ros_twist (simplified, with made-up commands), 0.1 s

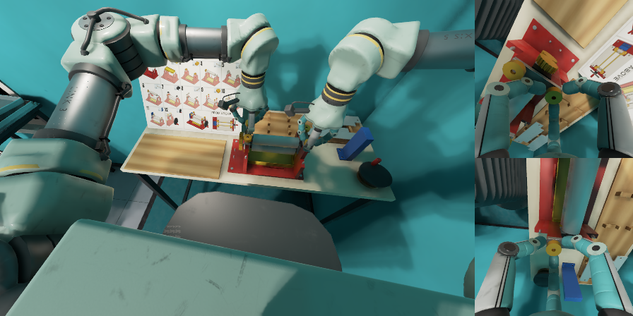R 435 -144 153, 0 0 -100, 94 -35 0, 30, tips 0 -23 147, 20 12 147, -20 11 147. L 488 43 138, 0 0 -100, 32 95 0, 29, tips 0 23 133, 20 -11 132, -19 -11 132. Base. Camera 97 12 514, 56 10 -83, 18 -98 0

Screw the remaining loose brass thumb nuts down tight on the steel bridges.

right_twist: {linear: {x: 0.000, y: 0.000, z: 0.000}, angular: {x: 0.01, y: -0.01, z: 1.68}}
right_gripper: {position: 0.022}
right_thumb: {thumb_x: 0.000, thumb_y: 0.026, thumb_z: 0.000}
right_index: {index_x: -0.024, index_y: -0.015, index_z: 0.000}
right_middle: {middle_x: 0.024, middle_y: -0.015, middle_z: 0.000}
left_twist: {linear: {x: 0.000, y: 0.000, z: 0.000}, angular: {x: 0.01, y: 0.00, z: 1.68}}
left_gripper: {position: 0.023}
left_thumb: {thumb_x: 0.000, thumb_y: -0.030, thumb_z: -0.005}
left_index: {index_x: -0.028, index_y: 0.014, index_z: -0.001}
left_middle: {middle_x: 0.026, middle_y: 0.009, middle_z: 0.000}
cmd_vel: {linear: {x: 0.000, y: 0.000}, angular: {z: 0.00}}
